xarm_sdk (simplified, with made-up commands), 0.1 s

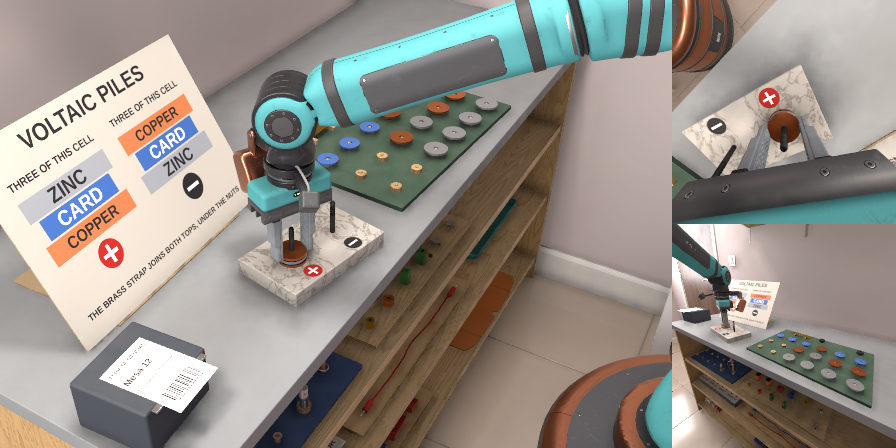R 553 461 51, 0 0 -100, 14 99 0, 40. Camera -182 1039 775, 60 -54 -59, -67 -75 1
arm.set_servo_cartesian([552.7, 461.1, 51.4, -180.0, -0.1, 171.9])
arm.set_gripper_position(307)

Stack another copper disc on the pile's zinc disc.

arm.set_servo_cartesian([552.4, 461.1, 50.9, -179.9, -0.2, 171.9])
arm.set_gripper_position(446)
